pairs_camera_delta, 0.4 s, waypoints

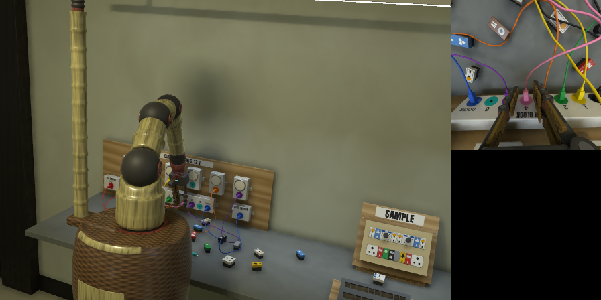R -232 274 2216, 2 88 48, -94 -16 32, 33. Base. Camera 968, 8 -96 -27

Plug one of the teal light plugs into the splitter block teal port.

position x=-3 y=-79 z=-61 rotation rx=-0.3 ry=+4.6 rz=+1.4 | base forward=+0 left=+0 turn_left=+0.0
